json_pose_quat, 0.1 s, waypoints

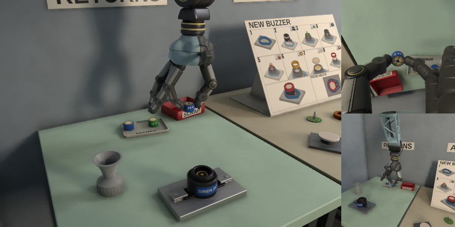R 716 -132 105, 0 5 -100, 16 99 5, 24, tips 0 -25 175, 30 105 172, 0 22 177, -30 94 176. Camera 90 199 374, 84 -37 -39, -41 -91 -2
{"arm": {"position": [0.716, -0.132, 0.105], "rotation": [0.001, -0.080, -0.997, -0.024], "gripper": 0.024, "thumb": [0.000, -0.025, 0.175], "index": [0.030, 0.105, 0.172], "middle": [0.000, 0.022, 0.177], "ring": [-0.030, 0.094, 0.176]}}

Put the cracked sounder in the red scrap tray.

{"arm": {"position": [0.748, -0.145, 0.104], "rotation": [-0.003, -0.091, -0.996, -0.021], "gripper": 0.009, "thumb": [0.000, 0.002, 0.163], "index": [0.030, 0.108, 0.170], "middle": [0.000, -0.018, 0.156]}}
